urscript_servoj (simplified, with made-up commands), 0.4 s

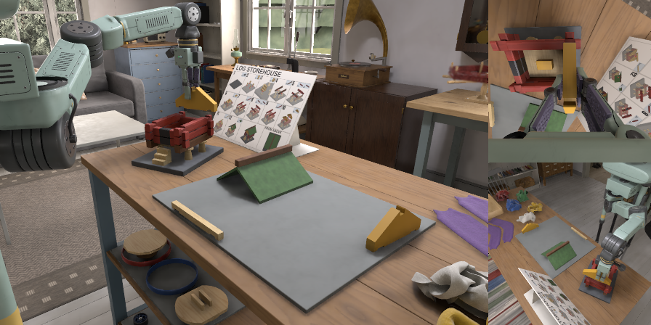R joints -63 114 96 55 67 99 -106, 755 352 1005, 0 -1 -100, 92 40 -1, 19. Torso joints 619. Base. Camera 112 -749 1253, 58 73 -37, 78 -62 0
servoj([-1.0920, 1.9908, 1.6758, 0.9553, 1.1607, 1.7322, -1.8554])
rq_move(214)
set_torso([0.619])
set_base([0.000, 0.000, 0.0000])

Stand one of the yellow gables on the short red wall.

servoj([-1.1153, 1.9800, 1.6840, 0.9529, 1.1718, 1.7161, -1.8435])
rq_move(236)
